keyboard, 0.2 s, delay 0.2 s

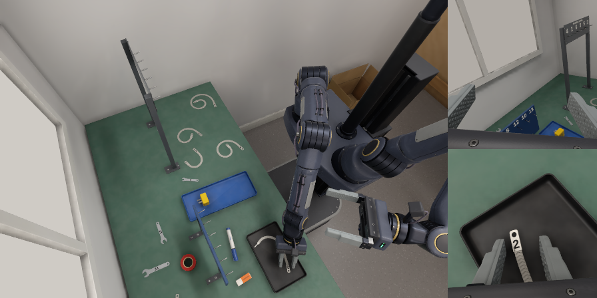R 249 1116 121, -5 80 -60, -100 0 8, 40. L 260 615 184, -95 7 30, 30 30 90, 110. Base. Camera 1144, 0 86 50, 100 0 0

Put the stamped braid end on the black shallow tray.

R> d1 r28 w10 k1 z12
